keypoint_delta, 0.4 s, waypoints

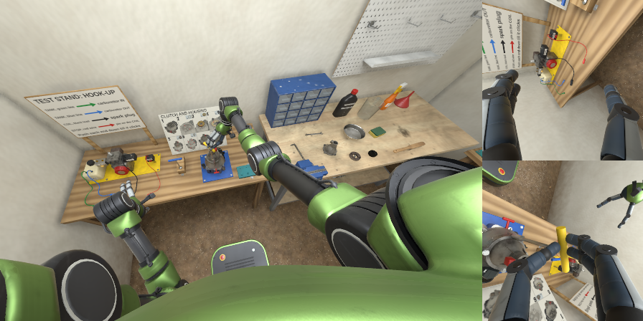R -155 689 515, -56 58 -59, -40 -81 -42, 8, tips 0 -12 144, 12 13 147, -12 13 147. L -457 686 234, -46 65 61, 39 76 -51, 126, tips 0 75 145, 12 -74 147, -12 -74 147. Base. Head -12 58. Camera 1834, 0 85 53, 100 0 0

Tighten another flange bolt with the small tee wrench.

R500500500504509504496492496t500496500i500506500m500505500 B500500500
